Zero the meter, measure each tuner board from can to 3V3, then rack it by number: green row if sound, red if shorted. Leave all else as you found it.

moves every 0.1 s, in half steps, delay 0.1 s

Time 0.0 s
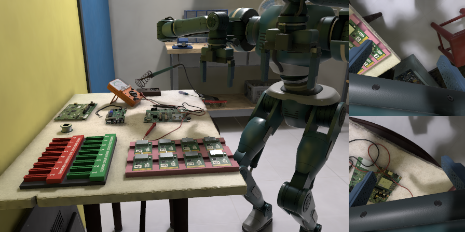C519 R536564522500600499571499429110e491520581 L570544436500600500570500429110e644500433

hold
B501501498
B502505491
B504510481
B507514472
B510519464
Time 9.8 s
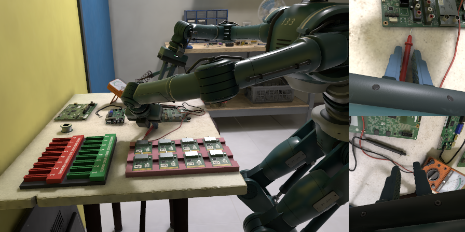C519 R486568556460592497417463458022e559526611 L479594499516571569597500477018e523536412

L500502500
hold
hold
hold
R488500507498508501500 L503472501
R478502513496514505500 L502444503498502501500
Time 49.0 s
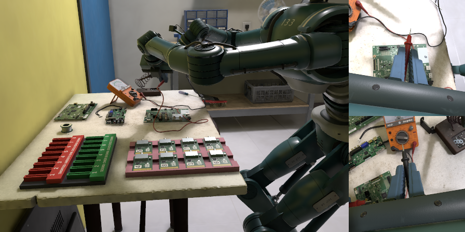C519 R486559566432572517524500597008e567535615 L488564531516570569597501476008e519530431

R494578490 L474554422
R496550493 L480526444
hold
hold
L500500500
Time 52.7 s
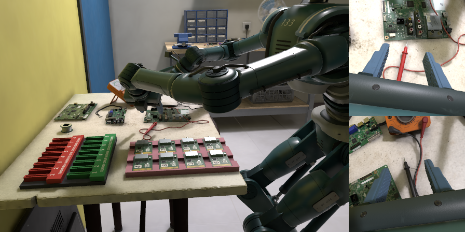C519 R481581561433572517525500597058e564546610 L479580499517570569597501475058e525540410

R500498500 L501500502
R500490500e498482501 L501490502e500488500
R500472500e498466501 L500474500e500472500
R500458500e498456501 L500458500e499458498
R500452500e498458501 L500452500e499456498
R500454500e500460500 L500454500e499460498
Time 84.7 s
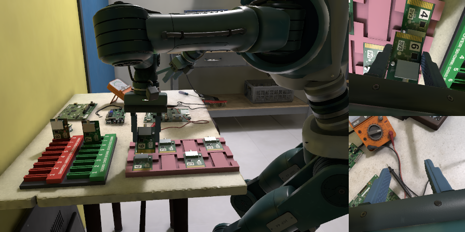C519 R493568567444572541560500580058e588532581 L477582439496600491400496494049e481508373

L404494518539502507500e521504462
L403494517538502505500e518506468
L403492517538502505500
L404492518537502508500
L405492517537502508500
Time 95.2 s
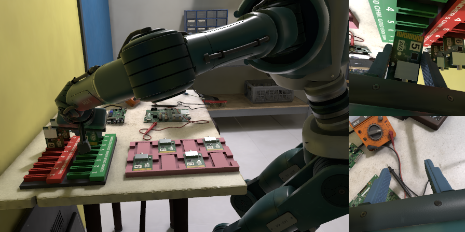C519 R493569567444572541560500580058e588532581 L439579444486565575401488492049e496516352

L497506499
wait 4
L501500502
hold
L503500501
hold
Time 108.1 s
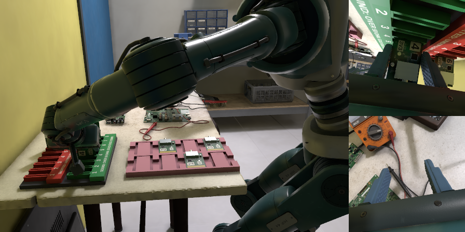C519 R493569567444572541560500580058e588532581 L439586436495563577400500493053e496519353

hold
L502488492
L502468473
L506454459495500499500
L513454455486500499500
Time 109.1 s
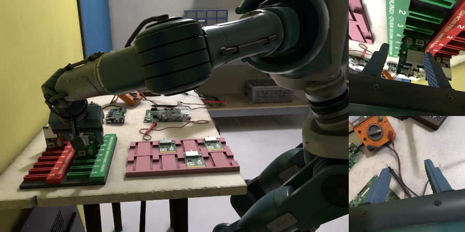C519 R493569567444572541560500580058e588532581 L445577427497582558400500494059e501513347

L537508508461500498500
L543510509460500496500
L549510512460500496500
L556510515461500498500e467488534
L564510517463500497500
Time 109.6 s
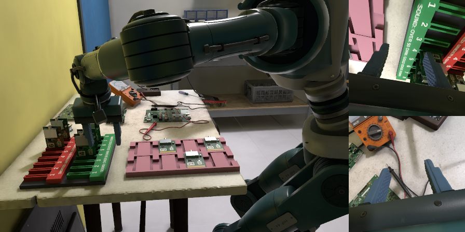C519 R493569567444572541560500580058e588532581 L456580429499597525400500493059e496511352

L570510519463500497500
L572510522460500496500
L572508522461500498500
L574508523461500498500
L580508524461500498500
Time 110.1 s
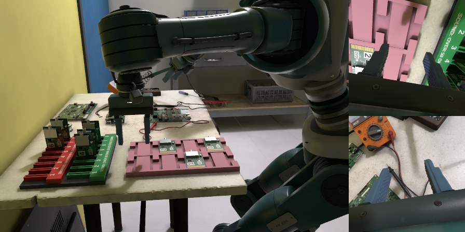C519 R493569567444572541560500580058e588532581 L474582435501600490400500493059e485509366

L586508527462500495500e457500607
L592508529463498497500e464504615
L596508531463498497500
L602508534465500496500
L602508537466500497500
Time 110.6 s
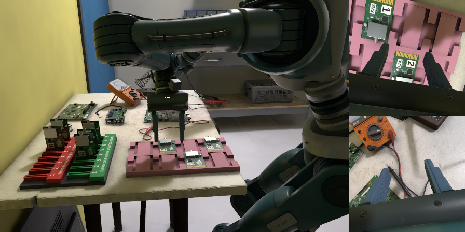C519 R493569567444572541560500580058e588532581 L498584442503590457400500492059e475511394

L602508537466500497500e510520641
L602508537467500496500e524514642
L591504534471500499500e533512625
L572504527477500497500e534510596
L547504516486500497500e525502562
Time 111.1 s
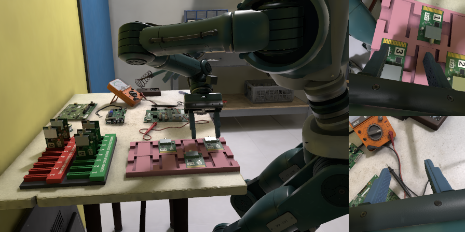C519 R493569567444572541560500580058e588532581 L523586452504574432400499493059e479517430

L520502506495498499500e511496526
hold
hold
hold
L498516501
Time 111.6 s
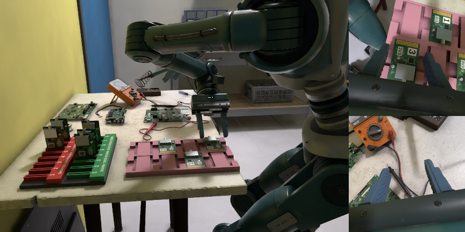C519 R493569567444572541560500580058e588532581 L527586453506570429400500492059e482517438

L497532502
L498536501
L498528501
L500516500
hold
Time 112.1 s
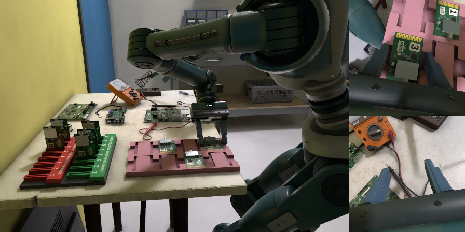C519 R493569567444572541560500580058e588532581 L527593453506570429400500492059e483521439

L500500500
L500500500500500500460
L500500500500500500460
L500500500500500500460
L500500500500500500460
L500500500500500500490
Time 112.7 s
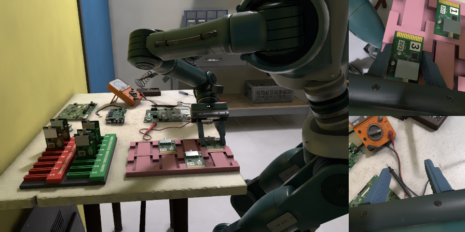C519 R493569567444572541560500580058e588532581 L527593453506570429400500492049e483521439

L500500500500500500490
L500500500500500500490
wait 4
L500472500502500499500
L495442499504500500500
L471426494511502503500
L448424487518502503500
L430426481525502503500
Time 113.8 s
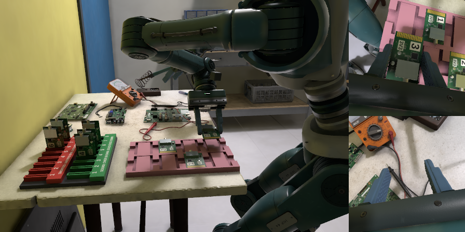C519 R493569567444572541560500580058e588532581 L523581453504575434400499493049e480514435

L422432479530502503500
L420434480531502505500
L419436481531502505500e496444381
L416440481533502504500e507454377
L412448478534502505500
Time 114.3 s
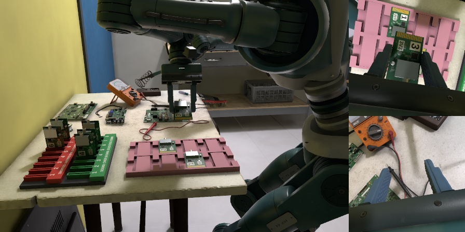C519 R493569567444572541560500580058e588532581 L502563447501591458400498494049e475497406

L408460478536502506500
L406470480536502506500
L405482478536502506500
L405490478536502506500
L405494478538502505500
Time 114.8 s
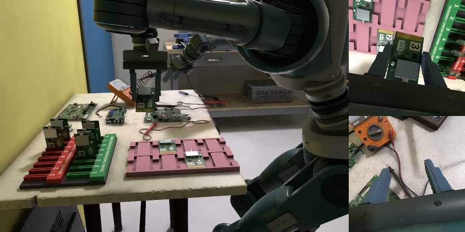C519 R493568567444572541560500580058e588532581 L478555441496599490400495495049e482496375

L405496478538502505500
L405498478537502508500
L407504477537502508500e536518451
L406514480538502505500
L408526478538502505500
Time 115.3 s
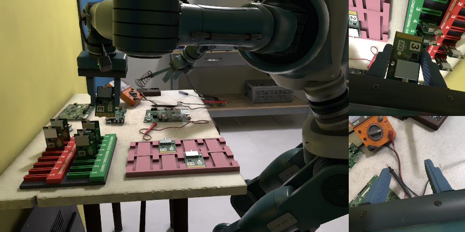C519 R493568567444572541560500580058e588532581 L453555435491597524400492495049e492502356

L410540479536502506500
L412548478536502506500
L413556480536502506500
L415560479534500505500
L419560481534500505500
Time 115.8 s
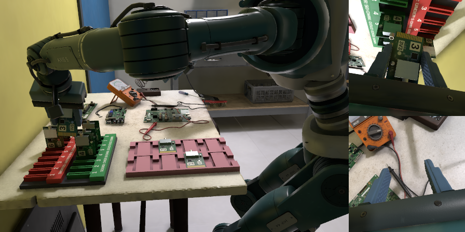C519 R493569567444572541560500580058e588532581 L429566429488583555401490494049e495509353

L425558484531502505500
L447552490521502504500
L475544497511500503500
L492526502
L499508503502500499500
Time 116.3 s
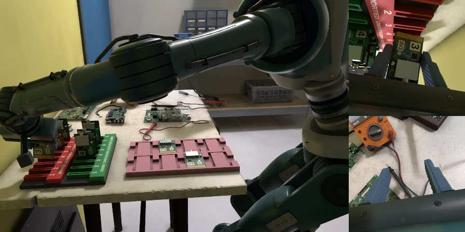C519 R493569567444572541560500580058e588532581 L415579426485570569401487492049e490519360

L502500503
hold
hold
hold
L501500502
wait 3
L498508501500502500500e494498506
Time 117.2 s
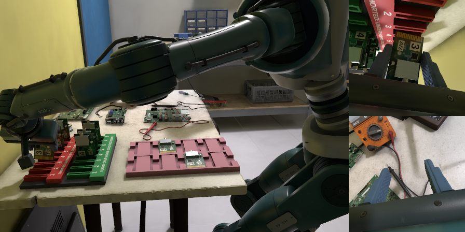C519 R493569567444572541560500580058e588532581 L415580426486570570401488492049e490520360

L499516503499502498500e493500511
L501514502
L504510500499500498500
L500510500499500491500
L496512500501500486500
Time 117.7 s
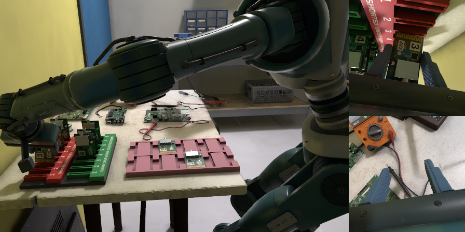C519 R493569567444572541560500580058e588532581 L415582426487571569401489493049e489520362

L496514500502500485500
L496514500502500487500
hold
L498502501501500497500
hold
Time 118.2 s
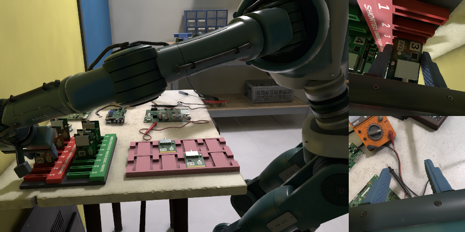C519 R493569567444572541560500580058e588532581 L414585426495571570400500493049e485522368

hold
L501502502500500500510
hold
hold
hold
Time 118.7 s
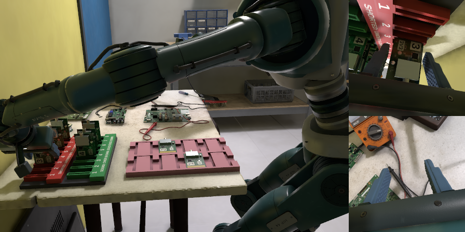C519 R493569567444572541560500580058e588532581 L414585426496571570400501493059e485523368

L498496497
L500480481
L504462465
L516446460493500500500
L530442468486500499500
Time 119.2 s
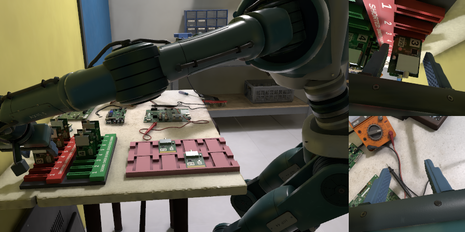C519 R493569567444572541560500580058e588532581 L415582423496571570400500493059e487521365

L547452493476500498500
L560468515467500496500
L565476531465502496500
Re501500502 L568480531463502497500e503466493
L567484530463500497500
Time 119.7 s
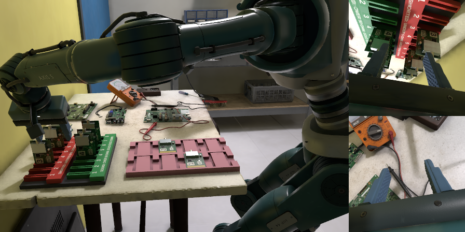C519 R493569567444572541560500580058e588532581 L427571422497586552400501493059e493511355

L567486530463500497500
L567494530463500497500
L566498528463500497500
L567504530463500497500
L567508530463500497500
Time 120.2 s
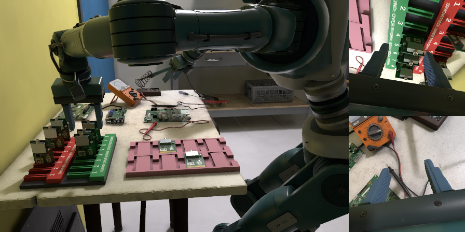C519 R493568567444572541560500580058e588532582 L445568430499598520400500493059e490505359

L566510528463500497500
L568510527463500497500e465482566
L569514529463500497500e464484575
L567516530463500497500e465490582
L566524528463500497500e468498594
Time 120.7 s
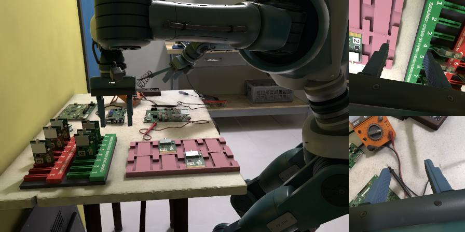C519 R493568567444572541560500580058e588532581 L463570437501599486400500493059e481501374

L566528528463500497500
L567532530463500497500
L567536530463500497500
L569540529463500497500
L564540529465500496500
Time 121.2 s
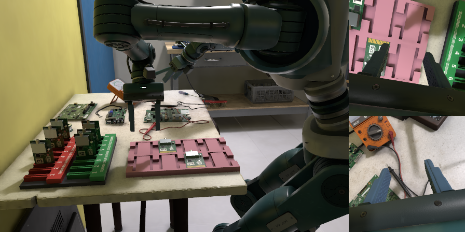C519 R493568567444572541560500580058e588532582 L481578445503588453400500492059e474504401

L555536525470500497500
L542528519477500497500
L525514511488500500500
hold
L500500500500500500500
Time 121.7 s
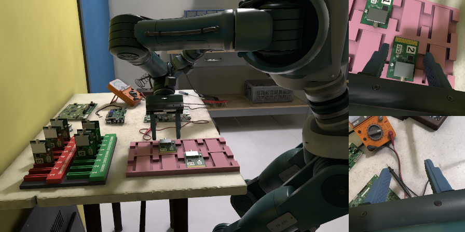C519 R493569567444572541560500580058e588532582 L493586451505574433400500493059e476513422

hold
L500504500
L500518500
L499532498
L501534497
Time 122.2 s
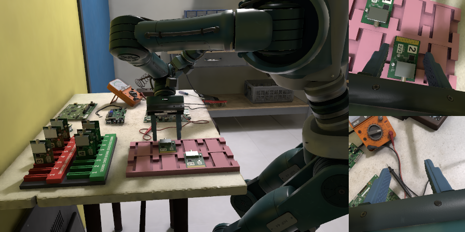C519 R493568567444572541560500580058e588532582 L493588451505574433400500492059e476514422

L502526499e503512510
L501514502e502504508
Le501500506
L500502500
L499500498500500500460
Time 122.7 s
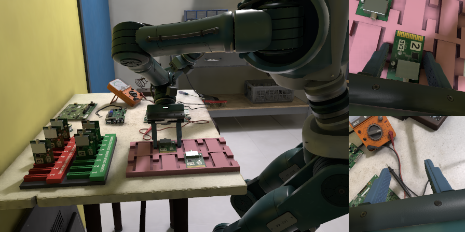C519 R493569567444572541560500580058e588532582 L493593451505574433400500492059e476516423

L499500498500500500460
L500500500500500500460
L500500500500500500490
L500500500500500500490
L500500500500500500490
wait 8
L499474498
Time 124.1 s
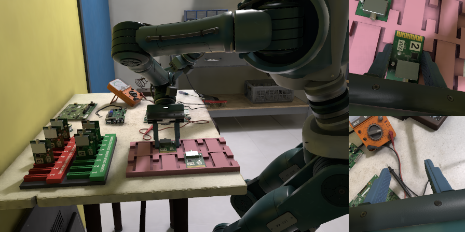C519 R493569567444572541560500580058e588532582 L493593451505574433400500493049e476516423

L492448495503500501500
L467436485512500500500
L443442471520500502500
L425452464525502503500
L415462460528502504500
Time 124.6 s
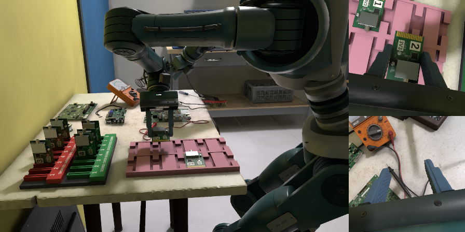C519 R493569567444572541560500580058e588532582 L487582448504579439400500493049e474508413

L413466459530502503500e508464397
L413466459531502505500
L413468459531502505500
L413472459532502506500
L417476463534502505500
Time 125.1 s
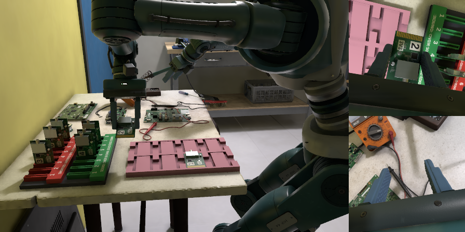C519 R493569567444572541560500580058e588532582 L464572437500593463400498494049e477500386

L422480467535502507500
L428486469536502506500
L431490471536502506500
L434494472535502504500
L436494475535502504500
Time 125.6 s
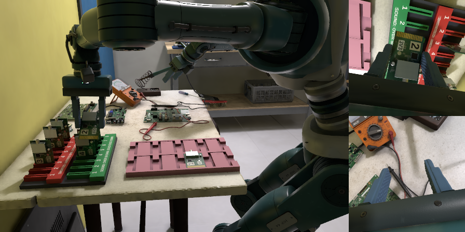C519 R493569567444572541560500580058e588532582 L444567428495600495400495495049e485502367

L438496474536502506500
L442496477536502506500
L446500481536502506500
L453506484536502506500
L458514485535502504500
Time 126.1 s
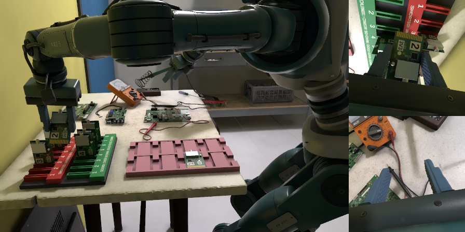C519 R493568567444572541560500580058e588532582 L428566422491596528400492495049e490506358

L465518488535502504500
L470524492538502505500
L475526494538500505500e508522493
L478528495536500506500e503524498
L479530496534502505500e497528507
